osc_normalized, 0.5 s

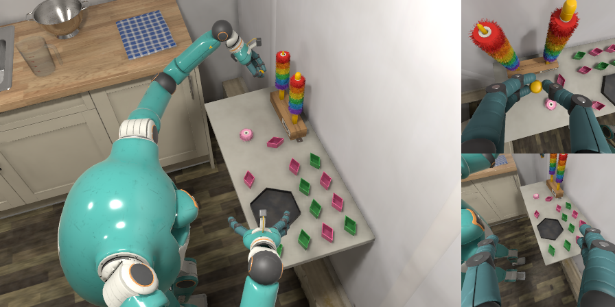R 367 -80 360, 3 81 -58, 100 -5 -2, 126, tips 0 -75 146, 12 74 147, -12 74 147. L 447 585 288, 56 -3 -83, -6 -100 0, 12, tips 0 14 145, 12 -12 146, -12 -19 147. Base. Camera 319 -630 1349, -1 62 -78, 100 -7 -7

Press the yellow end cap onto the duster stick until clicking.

[0.000, 0.000, 0.000, 0.000, 0.000, 0.000, -1.00, 0.000, 0.000, 0.000, 0.000, 0.000, 0.000, 0.000, 0.000, 0.000, 0.322, 0.418, 0.269, -0.005, -0.007, 0.355, 1.00, 0.000, -0.012, -0.008, 0.000, 0.009, -0.003, 0.000, 0.013, -0.005, 0.000, 0.000, 0.000]
